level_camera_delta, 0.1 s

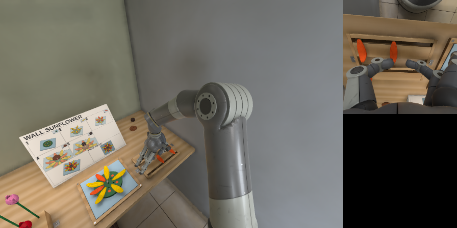R -86 698 521, -3 100 -2, -70 -3 -71, 29, tips 0 -27 158, 30 125 157, 0 25 161, -30 116 165. Base. Camera 751, 0 60 80, 100 0 0

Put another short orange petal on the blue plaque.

R516518507500502499499t500500500i500500500m500500500r500505495 B500500500
